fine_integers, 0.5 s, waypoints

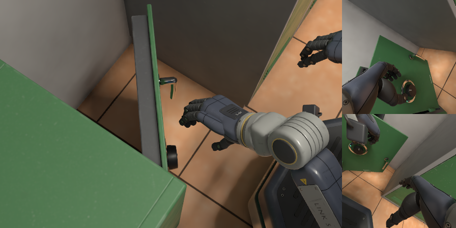R 272 -117 458, 0 0 -100, 100 0 0, 96, tips 15 -12 123, 21 106 124, 4 106 125, -13 107 122, -28 104 102. L 416 117 431, 20 28 -94, -92 39 -8, 50, tips 15 -14 124, 21 -79 126, 4 -79 125, -12 -79 122, -27 -84 110. Camera 333 373 1187, 20 -30 -93, -83 -56 0
27193,-11692,45821,-22217,-22208,10,9600,1492,-1201,12307,2112,10562,12425,393,10631,12533,-1256,10666,12164,-2816,10434,10224,41602,11715,43141,-15619,23355,1768,5000,1520,-1423,12440,2096,-7946,12557,412,-7899,12538,-1247,-7924,12164,-2737,-8435,10971

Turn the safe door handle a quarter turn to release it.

27192,-11691,45812,-22216,-22209,5,9600,1492,-1200,12307,2113,10562,12425,393,10631,12533,-1256,10666,12164,-2816,10434,10224,50167,3596,39533,-9476,22294,2528,4231,1521,-1615,12401,2093,-7755,12505,412,-7700,12438,-1248,-7812,12164,-2718,-7978,10914
